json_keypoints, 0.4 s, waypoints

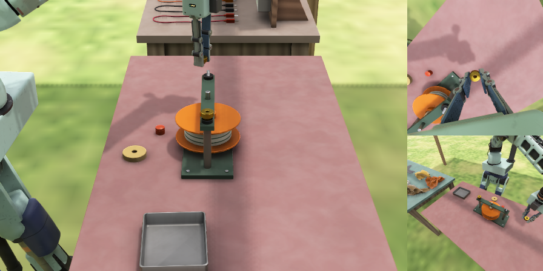R 435 491 132, 1 0 -100, 37 93 0, 25. Base. Camera 570 -1074 805, -7 86 -50, 100 8 -1
{"arm": {"points": [434.1, 490.6, 252.1, 426.4, 469.9, 132.0, 443.3, 512.0, 132.2]}, "base": [0.0, 0.0, 0.000]}

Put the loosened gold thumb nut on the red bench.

{"arm": {"points": [430.2, 507.5, 192.6, 424.4, 501.0, 72.5, 438.9, 514.8, 72.7]}, "base": [-0.1, -0.1, 0.000]}
